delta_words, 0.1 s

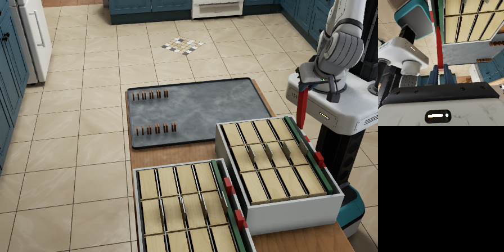R 332 602 953, -11 81 58, -98 -1 -17, 13. Base. Camera 876, 0 62 79, 100 0 0

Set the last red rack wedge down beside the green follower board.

R right 8 near 37 tipaway 7 tipleft 1 close 5 B500500500
